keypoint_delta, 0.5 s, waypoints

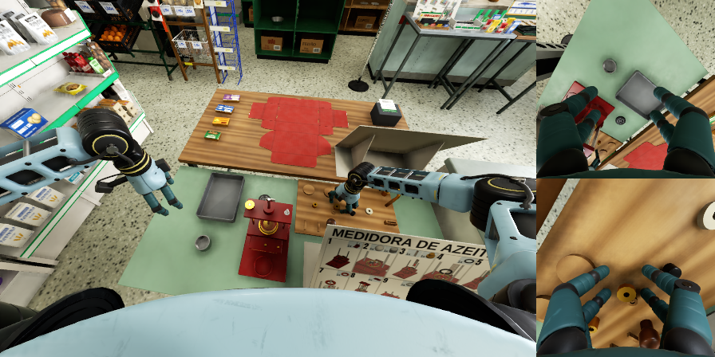R 310 706 332, 0 100 0, 59 0 -81, 41, tips 18 -29 131, 19 29 131, -19 29 131, -19 -29 131. L -275 434 229, 0 100 0, -51 0 86, 72, tips 19 44 131, 19 -44 131, -19 -44 131, -19 44 131. Base. Camera 730, 0 84 55, 100 0 0

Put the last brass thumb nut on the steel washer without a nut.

R500500500514500479485500520t500513500i500486500m500486500r500514500 L500500500503500496498500503t500500500i500500500m500500500r500500500 B500500500
